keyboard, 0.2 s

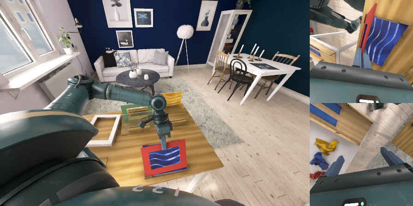R 503 217 -46, 0 100 0, -82 0 57, 110. L 40 444 249, 12 90 -41, -16 43 89, 3. Base. Head 35 38. Camera 583, 0 61 79, 100 0 0

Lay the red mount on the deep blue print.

L> d3 f2 j1 x3
